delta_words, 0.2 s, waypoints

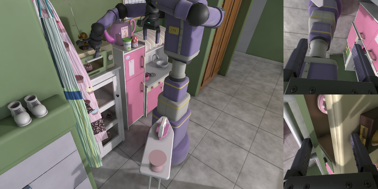R -302 402 967, -38 86 34, -64 -51 57, 59. L 49 278 836, 0 100 0, -75 0 66, 68. Camera 1445, 0 60 80, 100 -1 0

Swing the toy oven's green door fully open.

R right 10 near 5 tipaway 2 ccw 2 tipleft 7 open 3 L right 40 near 30 tipaway 0
